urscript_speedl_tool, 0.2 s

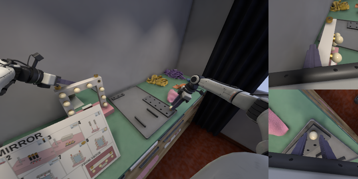R 302 504 535, -33 94 11, -32 0 -95, 42. L -373 281 498, 30 61 73, 92 0 -38, 0. Base. Head -30 33. Camera 566, 0 55 84, 100 0 0

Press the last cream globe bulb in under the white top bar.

speedl(in_tool([0.001, 0.004, 0.068, 0.00, 0.00, 0.00]), a=5) # right
rq_move(172) # right
speedl(in_tool([0.000, 0.000, 0.000, 0.00, 0.00, 0.00]), a=5) # left
rq_move(255) # left
set_base([0.000, 0.000, 0.00])
set_head([0.00, 0.00])
